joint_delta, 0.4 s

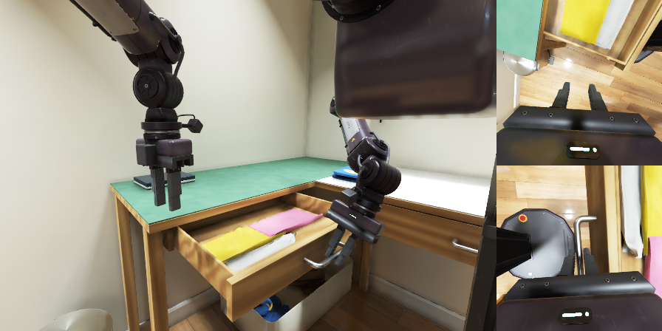R joints 67 21 -144 126 -2 -61 55, 172 -15 731, 24 34 -91, 97 1 26, 16. L joints 103 75 -116 126 -77 -5 64, 353 303 887, 0 -1 -100, -97 -26 0, 36. Torso joints 724. Base. Camera -73 452 1031, 76 -63 -17, -64 -77 0

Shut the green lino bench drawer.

R497505507501491499503496
